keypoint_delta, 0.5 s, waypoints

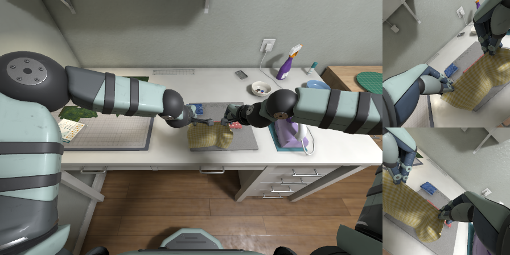R 136 482 402, -21 97 8, -1 -8 100, 0, tips 13 37 105, 18 44 106, 3 39 106, -10 38 102. L 13 484 400, 22 97 7, -2 7 -100, 0, tips 12 -37 105, 18 -44 106, 3 -41 107, -11 -38 102. Base. Head 0 52. Camera 818, 0 79 61, 100 0 0

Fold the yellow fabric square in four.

R494518527502500482501503483t501510497i499492497m501496498r499500500 L495519529499500481500503482t502482494i499513495m501506497 B500500500
